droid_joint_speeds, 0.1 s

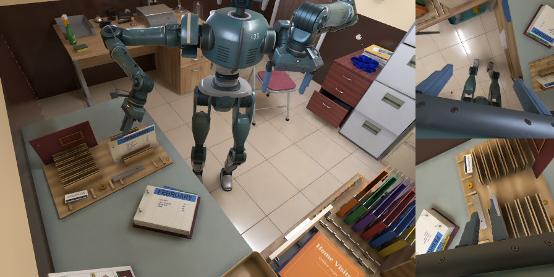R joints 60 87 -73 122 48 -79 -76, 413 -464 204, 37 -41 -83, -85 -50 -13, 20. L joints 132 15 -113 68 -49 98 -133, 492 86 489, 0 0 -100, 0 -100 0, 110. Torso joints 469. Base. Camera 1090 -203 889, -68 8 -73, 4 100 8

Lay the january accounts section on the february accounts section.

[0.02, -0.06, 0.03, -0.12, 0.18, -0.22, -0.48, 0.82, 0.00, 0.00, 0.00, 0.00, 0.00, 0.00, 0.00, 0.00, 0.000, 0.000, 0.000, 0.00]
